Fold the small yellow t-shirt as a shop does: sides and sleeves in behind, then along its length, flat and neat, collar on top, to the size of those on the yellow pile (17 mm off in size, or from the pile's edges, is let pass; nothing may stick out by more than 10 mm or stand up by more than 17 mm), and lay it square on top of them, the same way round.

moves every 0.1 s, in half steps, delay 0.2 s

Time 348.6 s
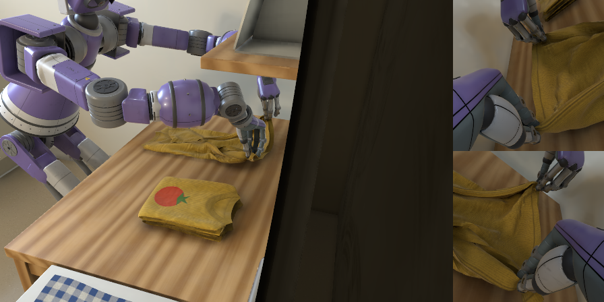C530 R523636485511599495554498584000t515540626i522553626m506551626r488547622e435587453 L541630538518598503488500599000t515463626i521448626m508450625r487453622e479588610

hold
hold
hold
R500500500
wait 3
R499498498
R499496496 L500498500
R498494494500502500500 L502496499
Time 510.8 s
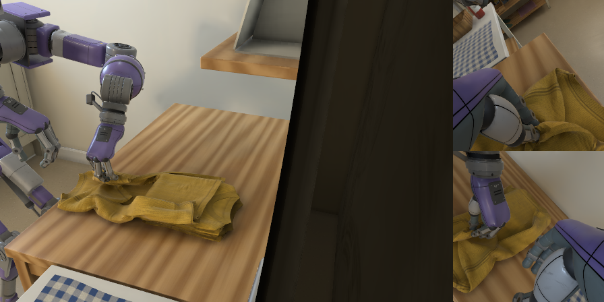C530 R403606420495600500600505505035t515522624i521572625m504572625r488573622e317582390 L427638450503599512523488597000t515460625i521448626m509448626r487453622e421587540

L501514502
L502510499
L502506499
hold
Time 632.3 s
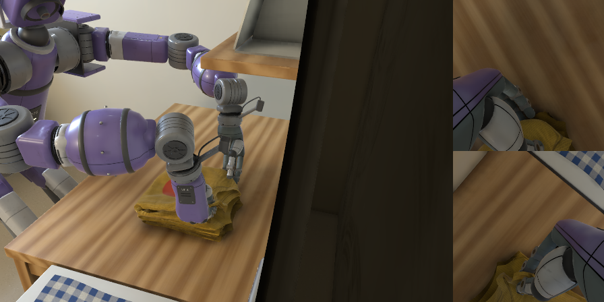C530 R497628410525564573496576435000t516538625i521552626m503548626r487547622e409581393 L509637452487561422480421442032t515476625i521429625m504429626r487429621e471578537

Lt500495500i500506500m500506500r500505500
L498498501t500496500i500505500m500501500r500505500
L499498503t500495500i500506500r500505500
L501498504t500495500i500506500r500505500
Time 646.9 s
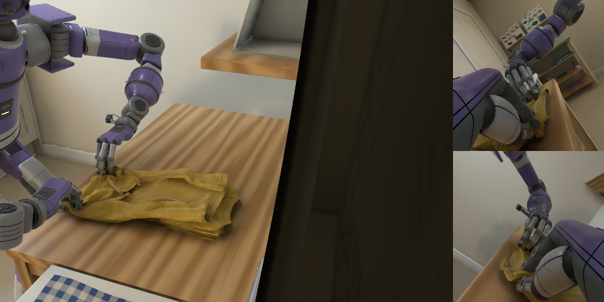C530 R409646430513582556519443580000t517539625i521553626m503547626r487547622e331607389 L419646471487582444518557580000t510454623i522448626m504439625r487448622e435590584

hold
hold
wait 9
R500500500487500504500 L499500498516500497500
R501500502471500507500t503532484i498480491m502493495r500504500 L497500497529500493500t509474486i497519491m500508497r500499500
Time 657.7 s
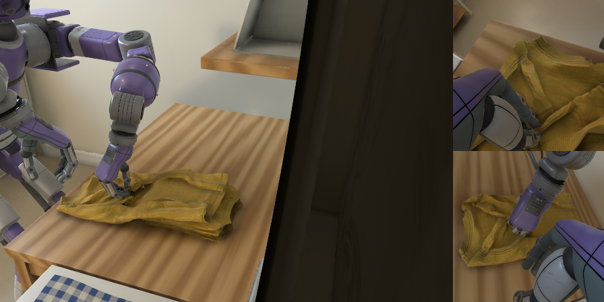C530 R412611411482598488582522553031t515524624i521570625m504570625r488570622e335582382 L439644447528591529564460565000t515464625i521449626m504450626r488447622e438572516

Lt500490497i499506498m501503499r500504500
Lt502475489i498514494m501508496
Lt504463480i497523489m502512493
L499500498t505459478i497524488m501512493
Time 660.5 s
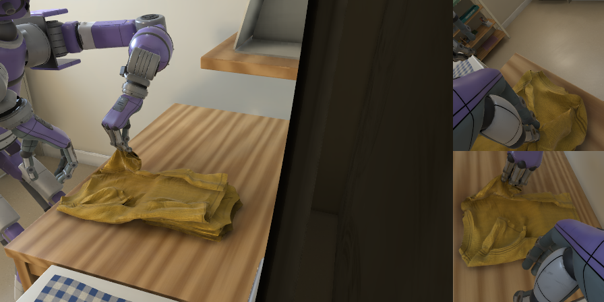C530 R412611411482598488582522553031t515524624i521570625m504570625r488570622e335582382 L436622467505600507558492581000t515461625i521449626m504454625r487453622e445567555

L505500536488490508500
L508504537487490511500
L507506540487490511500
L507506540486490509500
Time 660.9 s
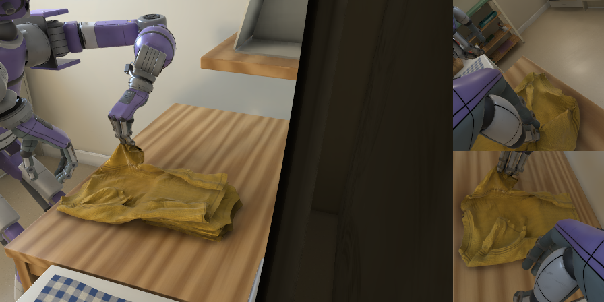C530 R412611411482598488582522553031t515524624i521570625m504570625r488570622e335582382 L437622475498600497551503586000t515460625i521449626m504454625r488453622e443570568

L508508539485490507500
L507508536487492506500
L505506528489494506500
L505504522493494504500
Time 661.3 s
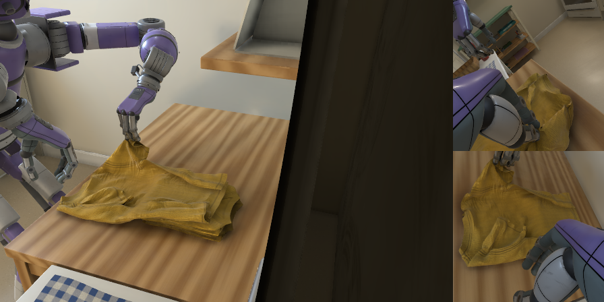C530 R412611411482598488582522553031t515524624i521570625m504570625r488570622e335582382 L438624483494599487544515588000t515460625i521449626m504454625r488453622e439575581

L504502513495496504500
L500502506
L501502502
hold
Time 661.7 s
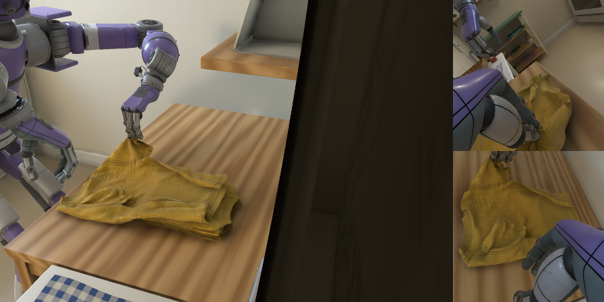C530 R412611411482598488582522553031t515524624i521570625m504570625r488570622e335582382 L439624486492598482541520589000t515460625i521449626m504454625r488453622e436577585

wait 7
R501502504500502500500
R504502507500504500500 L501502502498500501500
R507506515501508497500 L501502504
R509508522501514497500 L502504506498500501500
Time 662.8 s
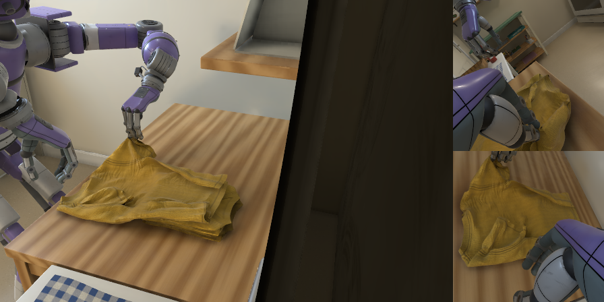C530 R412611412482598489583522552031t515524624i521570625m504570625r488570622e336582382 L439624486492598482541520589000t515460625i521449626m504454625r488453622e436577585

R511510528501518497500 L500504506498500501500
R515512533503520495500 L501504508
R517514534502522493500 L503506510497500503500
R518516536503524495500 L503506510
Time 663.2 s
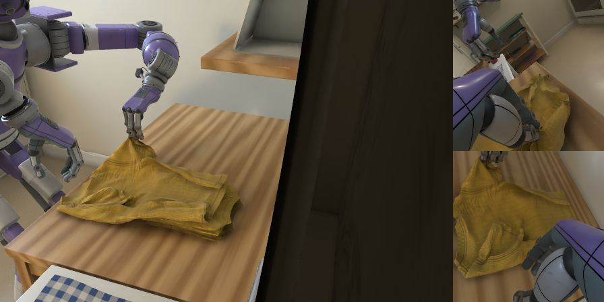C530 R414613417482598491588520543031t515524624i521570625m504570625r488570622e337583382 L439625487491598481541521589000t515460625i521449626m504454625r488453622e435578587

R519516538503524495500 L503506510496500501500e495500510
R517516541502526493500e518508503 L503506510496500501500
R517516539502526493500e520506504 L504508511496500501500
R516516537500526494500e525508505 L504508511496500501500
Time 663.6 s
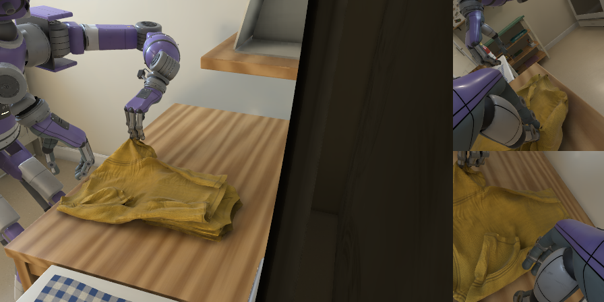C530 R418616425485599496595515527031t515524624i521570625m504570625r488570622e341585383 L440627489490597478541524588000t515460625i521449626m504454625r488453622e434579589

R514518531501524496500 L501508510496500501500
R514516529501522496500 L503506510496500501500
R512516525501522496500 L502504508
R512518525501524496500 L502506508499500503500
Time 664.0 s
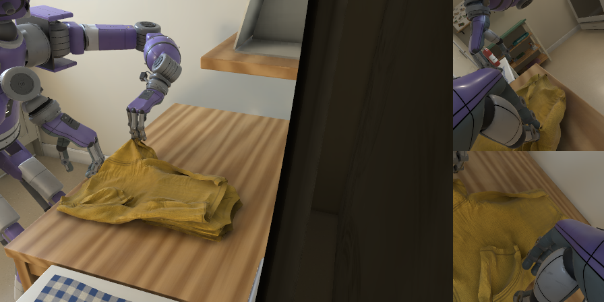C530 R421620433489599499599511508031t515524624i521570625m504570625r488570622e347588385 L440628491489596476541527587000t515460625i521449626m504454625r488453622e433580591

R512520524500526494500 L501506508497500503500
R512522525498528494500 L502504506
R510522526499528496500 L501500504
R512524525499528496500 L501502502
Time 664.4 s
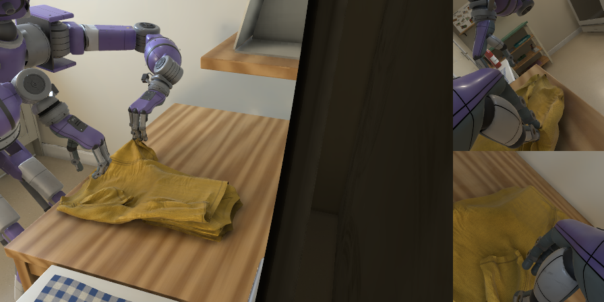C530 R424624438493600501599507489031t515524624i521570625m504570625r488570622e353592387 L441629493487596474540529587000t515460625i521449626m504454625r488453622e432581592

R512524524498528494500
R511524522498526494500
R509522520499524496500
R510518518499522496500
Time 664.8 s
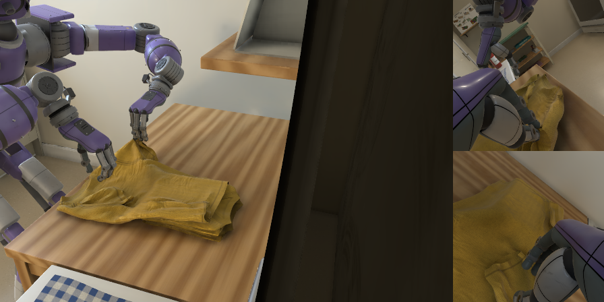C530 R427629444497600501595503468031t515524624i521570625m504570625r488570622e361597392 L441630493487596474540529587000t515460625i521449626m504454625r488453622e432581593

R507518515497520497500
R506516513497516499500e524510515
R505510509499510498500e519500513
R504506505500506500500e511502507
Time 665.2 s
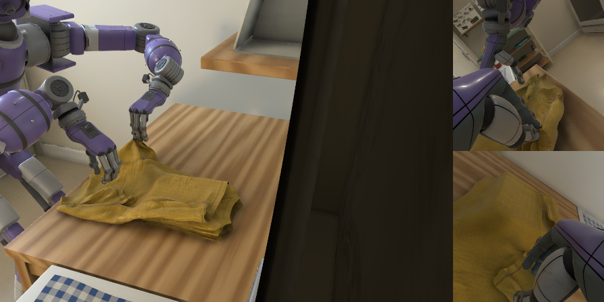C530 R429633448500600500589500454031t515524624i521570625m504570625r488570622e368601397 L441630493487596474540529587000t515460625i521449626m504454625r488453622e432581593

R501504502500504500500
hold
hold
R498504501
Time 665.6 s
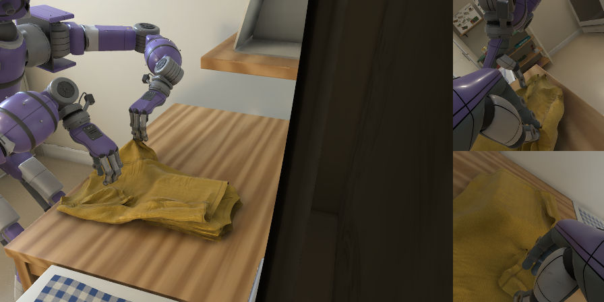C530 R429634449500600500586500450031t515524624i521570625m504570625r488570622e369601398 L441630493487596474540529587000t515460625i521449626m504454625r488453622e432581593

R499510503499500498500
R497518503496502495500
R496526506496504493500
R494530508496504493500
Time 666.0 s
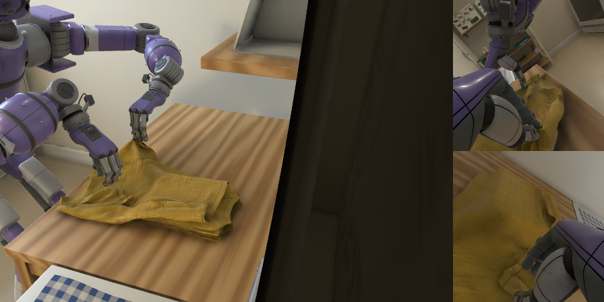C530 R429636449501600500586499449031t515524624i521570625m504570625r488570622e368603398 L441630493487596474540529587000t515460625i521449626m504454625r488453622e432581593

R494530508496504493500
R496530506496504493500
R495528504496502495500
R497520503496502495500
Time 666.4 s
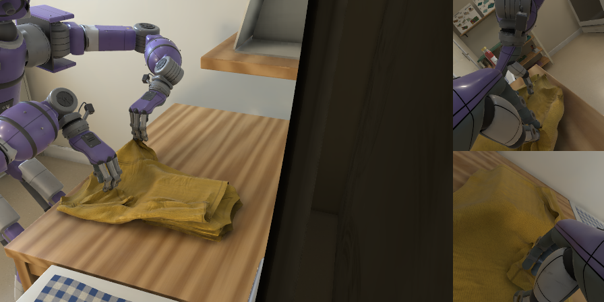C530 R428642450507600496584492447031t515524624i521570625m504570625r488570622e368607400 L441630493487596474540529587000t515460625i521449626m504454625r488453622e432581593

R497514503
hold
hold
hold
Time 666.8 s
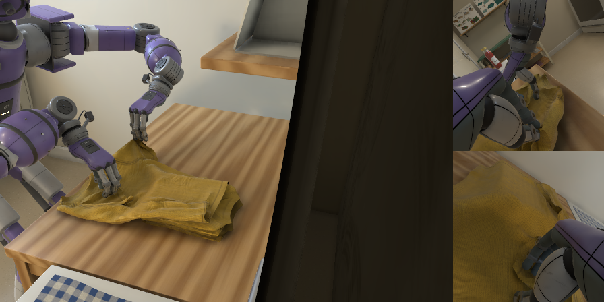C530 R427646451509599494583489446031t515524624i521570625m504570625r488570622e367609400 L441630493487596474540529587000t515460625i521449626m504454625r488453622e432581593

R504500499499500498500t500503500i500497500m500496500r500496500
R506500498497500497500t500504500i500496500m500495500r500495500
R505500496496500495500t500504500m500495500r500494500
R503500497496500495500t500504500i500496500m500495500r500494500
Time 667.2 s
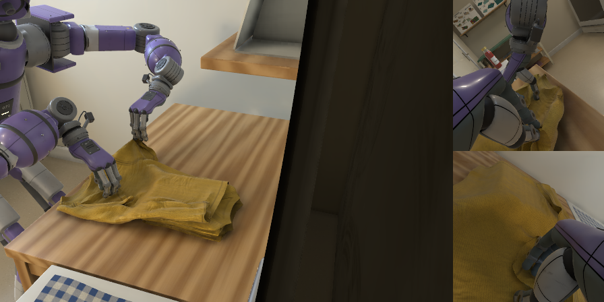C530 R428646451510599493583487446026t515526624i521568625m504567625r488567622e367609401 L441630493487596474540529587000t515460625i521449626m504454625r488453622e432581593

R503502497496500495500t500504500i500496500m500495500r500494500
R504500499496500495500t500504500i500496500m500495500r500494500
R504500499496500493500t500504500i500496500m500495500r500494500
R504500499495500491500t500504500i500496500m500495500r500494500e501496497
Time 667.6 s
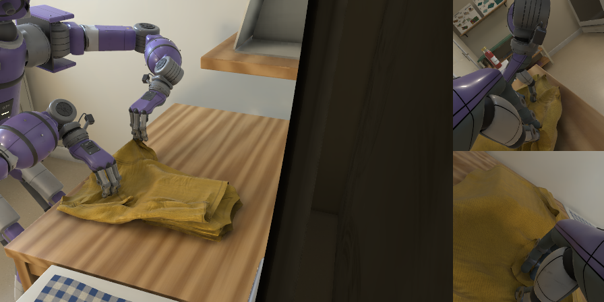C530 R429646450514598490583483446016t515531624i521563625m504561625r487560622e367610401 L441630493487596474540529587000t515460625i521449626m504454625r488453622e432581593

R503502497493500490500t500504500i500496500m500495500r500494500
R503502497491500486500t500504500i500496500m500495500r500494500
R502502499488500483500t500505500i500496500m500495500r500494500
R500502500488500481500t500504500i500495500m500495500r500494500
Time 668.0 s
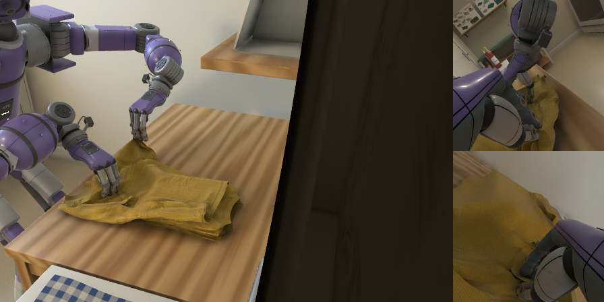C530 R430646449522596485581473448007t515535624i521558625m504555625r487553622e367610401 L441630493487596474540529587000t515460625i521449626m504454625r488453622e432581593

R500502500492500488500t500505500i500495500m500494500
Rt500505500i500495500m500494500
Rt500507500i500494499m500495499
R500502500500500500500t500503499i500492498
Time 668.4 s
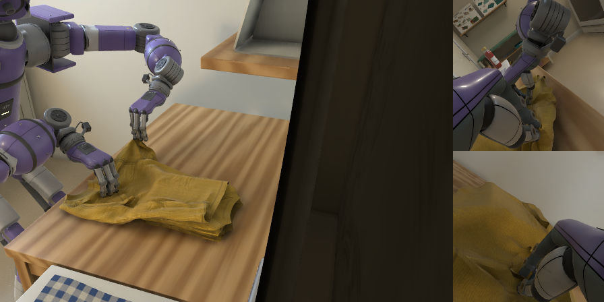C530 R430646449531593480578463449001t515537625i521555626m504551627r487547622e367611402 L441630493487596474540529587000t515460625i521449626m504454625r488453622e432581593

Rt500506499i500494499
Rt502520493i499488496m501491496
Rt504534485i498482492m502488493
Rt505543477i497475488m502485491
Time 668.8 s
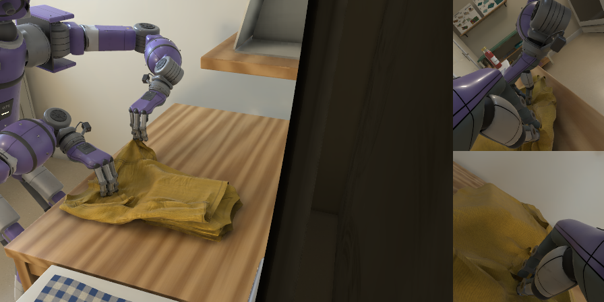C530 R431646449531593480578462449000t515537626i521553627m503551627r487547622e367611402 L441630493487596474540529587000t515460625i521449626m504454625r488453622e432581593

hold
Rm499484491
hold
R499502498501500502500t504540479i497478489m500486492r500501500
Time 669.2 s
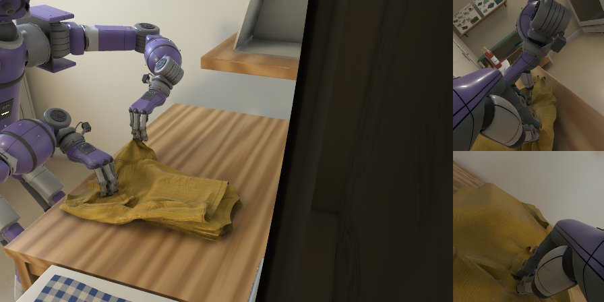C530 R431646449531593480578463449000t515538626i522553626m504551627r487547622e367611402 L441630493487596474540529587000t515460625i521449626m504454625r488453622e432581593

R499502498504500507500t502523489i498491495m500497496r500508500
R500502500508500512500t500497498i499509499m499512498r499518501
R500502500511500513500t499484499i499516500m498516499r500519500
R498500501511500515500t500481500i500519500m499514499
R497498503509500514500t500482500i500513499m500512499r501509499
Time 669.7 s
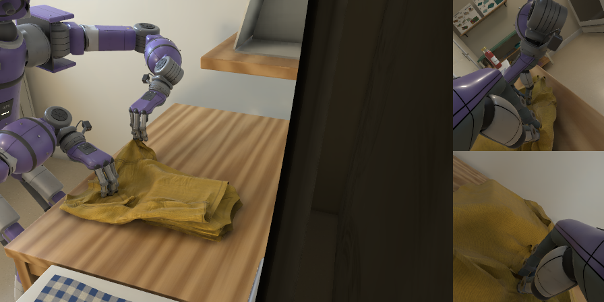C530 R430646449526595483580469448003t515539624i521557625m504557626r487558623e366611401 L441630493487596474540529587000t515460625i521449626m504454625r488453622e432581593

R497500503506500513500t500486500i500504499m499506499r500506499
R497502503505500509500t500490500m500503500e503492497
R496502501504500507500
R496502501504500507500i500501500m500501500
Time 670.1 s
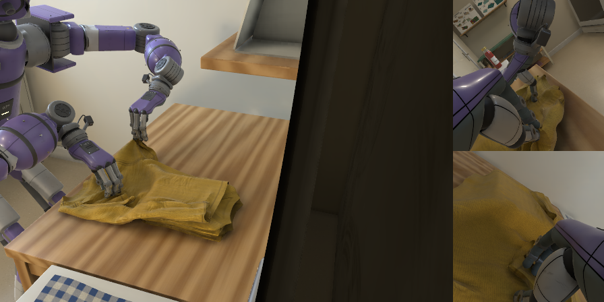C530 R429646450516598489582481446036t515521624i521572625m504571625r487570621e367609401 L441630493487596474540529587000t515460625i521449626m504454625r488453622e432581593

R497502503504500505500t500506500i500499500m500499500r500496500
R495500504503500503500t500513499i500496499m500498499
R495500504503500503500t501520497i500491499m500495499
R496500501t501518496i500491498
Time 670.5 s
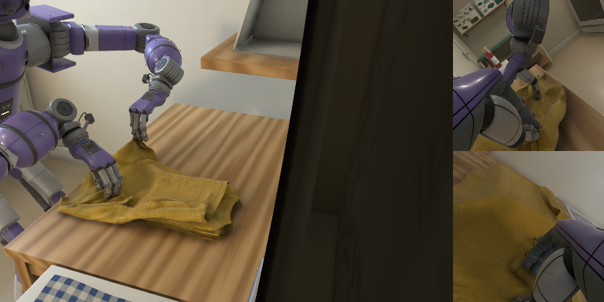C530 R428646450512599492583486446036t515521624i521572625m504571625r487570621e367609400 L441630493487596474540529587000t515460625i521449626m504454625r488453622e432581593

R498500501501500502500t501509498i500495499m500496499r500498500
Rt500499501i500499500m500498500r500496500
Rt499494502i500502501r500496500
Rt499494502r500496500
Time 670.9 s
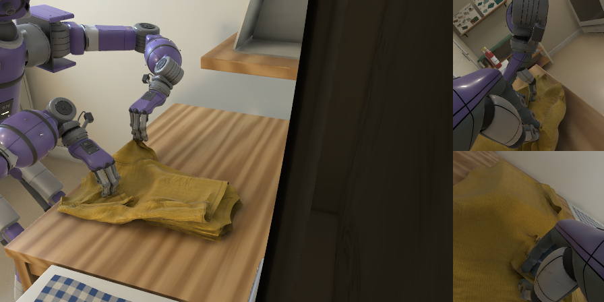C530 R427647451510599494583488446011t516539620i521563623m504566624r487567621e367609400 L441630493487596474540529587000t515460625i521449626m504454625r488453622e432581593

Rt499495502
Rt500496502i500502501m500500501
Rt500497501
R500498500m500499501r500499500
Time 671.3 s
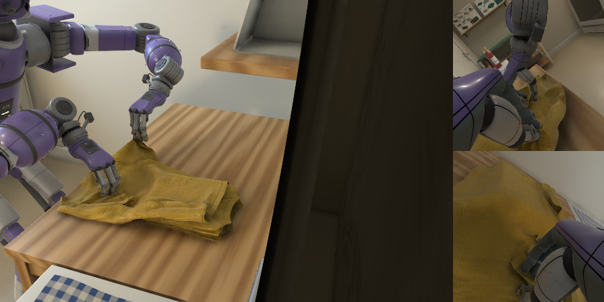C530 R427646451510599493583488446021t515531624i521566625m504566625r487562621e367609400 L441630493487596474540529587000t515460625i521449626m504454625r488453622e432581593

R502494499501500502500i500499500r500498500
R504492499i500499500
Rt500497501i500501500m500501500r500504500
Rt500492501i500506501m500506500r500511500
Ri500506500
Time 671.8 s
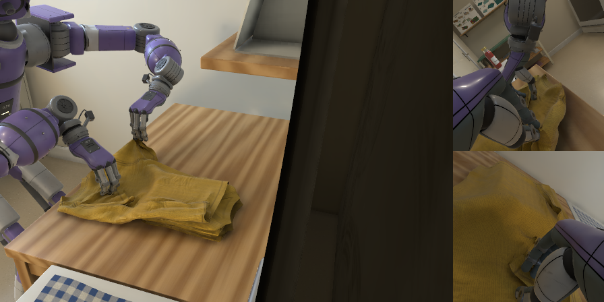C530 R428645451509599494583489446021t515530624i521565625m504565625r487561621e368608400 L441630493487596474540529587000t515460625i521449626m504454625r488453622e432581593

hold
Rt500507500i500494500m500495500r500496500
R501500497499500498500i500495500m500495500r500496500
R503502497499500496500i500495500m500495500r500496500
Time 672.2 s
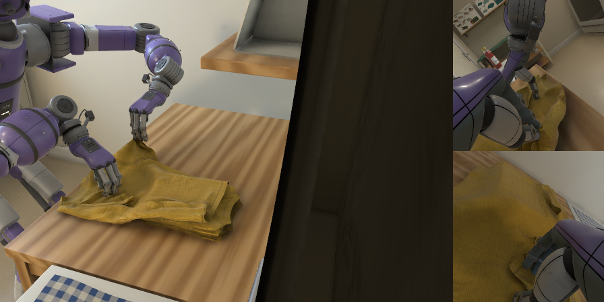C530 R428645451509599494583489446032t515524625i521570625m504570625r487570621e368608400 L441630493487596474540529587000t515460625i521449626m504454625r488453622e432581593

R503502497499500496500t500506500i500494500m500495500r500496500
R503500497496500495500t500505500m500495500r500496500
R504500499496500493500t500505500i500495500m500495500r500496500
R504500499496500493500t500506500i500494500m500494500r500496500
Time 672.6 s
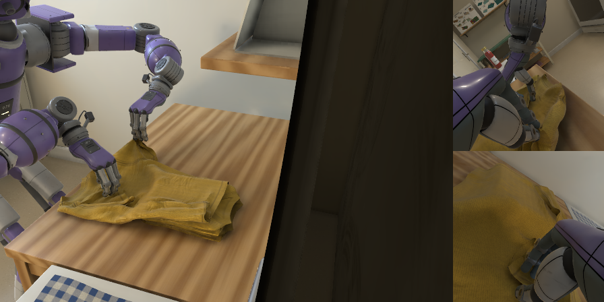C530 R429645450512599492583485446015t515533625i521562626m504563626r487564621e367609400 L441630493487596474540529587000t515460625i521449626m504454625r488453622e432581593

R504500499493500492500t500506500i500494500m500495500r500496500
R501500497493500490500t500506500i500494500m500494500r500496500
R502502499492500488500t500506500i500493500m500494500r500495500
R502502499492500488500t500507499i500494499m500494499r500495500
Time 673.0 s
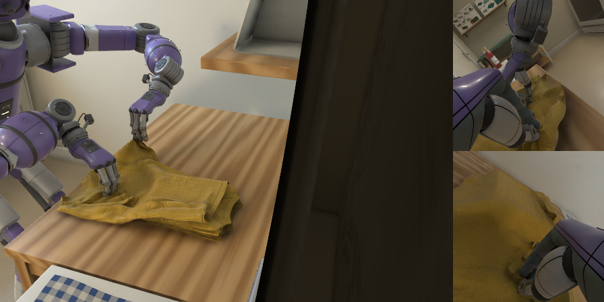C530 R430645450519598488582478447002t515539625i521556626m504556626r487560621e367609401 L441630493487596474540529587000t515460625i521449626m504454625r488453622e432581593

R500500500496500493500i500492498m500494499r500495500
Rt500506499m500494500r500495500
Rt500502499r500495500
Rt501514495i499492497m500497498r500493500
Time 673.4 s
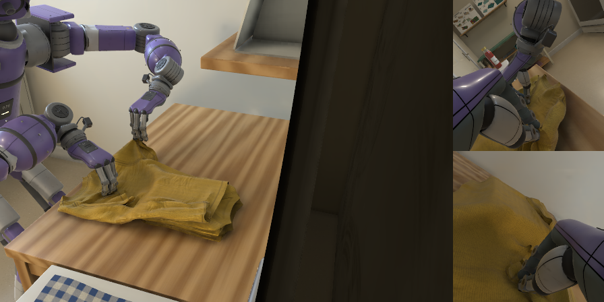C530 R430645449524596484580471448000t515540626i521552626m504551626r487554621e367610401 L441630493487596474540529587000t515460625i521449626m504454625r488453622e432581593

Rt503529488i498486494m501493495
Rt505541479i498479490m501489493
Rt506540478i498478489m501488493
hold
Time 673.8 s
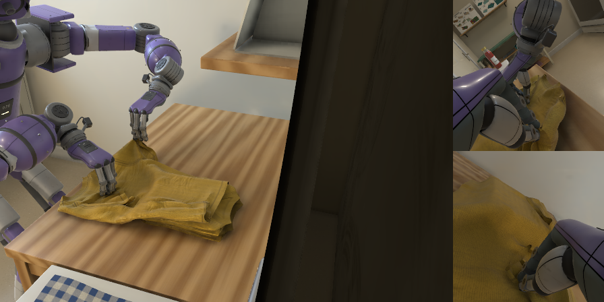C530 R430645449524596484580471448000t513543625i519550625m503551626r487547622e367610401 L441630493487596474540529587000t515460625i521449626m504454625r488453622e432581593

Rt508537479
Rt507535480
Rt508532482
hold
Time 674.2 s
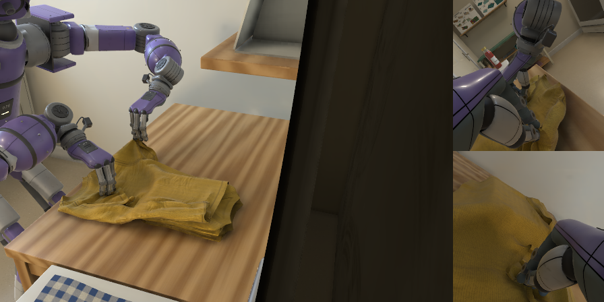C530 R430645449524596484580471448000t512551623i521548625m501551626r487547621e367610401 L441630493487596474540529587000t515460625i521449626m504454625r488453622e432581593

R501496502499500498500
R501490502m504487493
R499488504497500497500e511492503
R501488508496500495500
R504490511496500495500
R504496511497502497500
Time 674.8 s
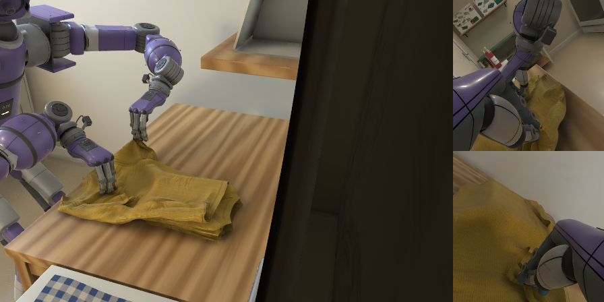C530 R430643450526595483580469448000t512551623i521548625m501551626r487547621e369609402 L441630493487596474540529587000t515460625i521449626m504454625r488453622e432581593

R504500513497502497500
R505502517498502494500
R506502519498504494500
R504504520497504497500
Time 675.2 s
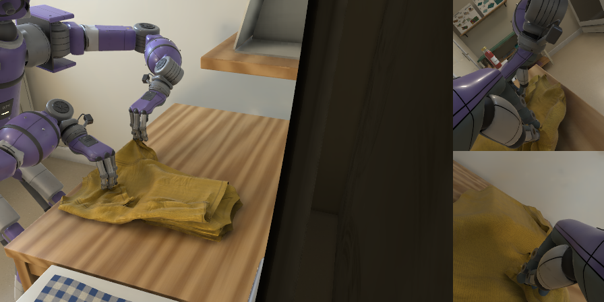C530 R431642453529594480578465448000t512551622i521548625m501551626r487547621e371611405 L441630493487596474540529587000t515460625i521449626m504454625r488453622e432581593

R506502519497504497500
R505502517
R504502513499502498500e504518518
R502500508e489534518
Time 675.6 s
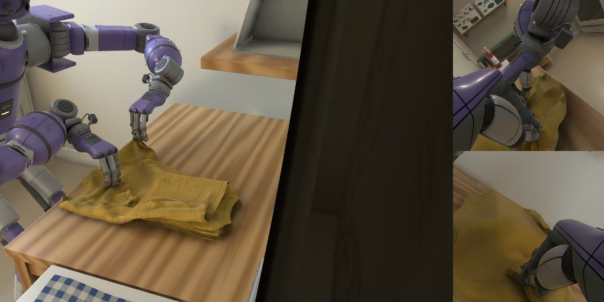C530 R432643457531592478575462447000t512551622i521548625m501551626r487547621e375613410 L441630493487596474540529587000t515460625i521449626m504454625r488453622e432581593

R501500504e487530513
hold
hold
hold
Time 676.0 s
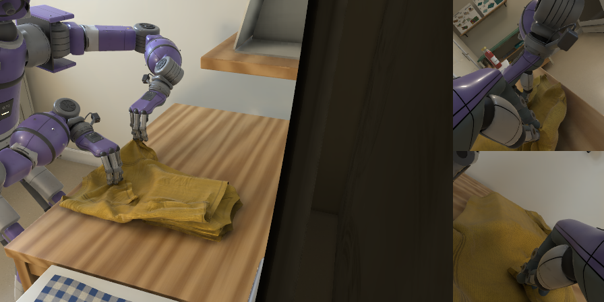C530 R433643458531592478575461446000t512551622i521548625m501551626r487547621e374618412 L441630493487596474540529587000t515460625i521449626m504454625r488453622e432581593

hold
R498502501
R498504501501500504500
R496506501504500505500
R494506502506500506500
R492506501506500506500
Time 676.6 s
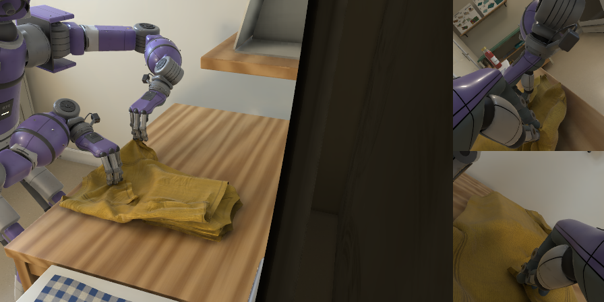C530 R432644458530593478575463446000t512551622i521548625m501551626r487547621e373619412 L441630493487596474540529587000t515460625i521449626m504454625r488453622e432581593

R494506500504500507500
R496506501504502505500
R496506501504500505500
hold
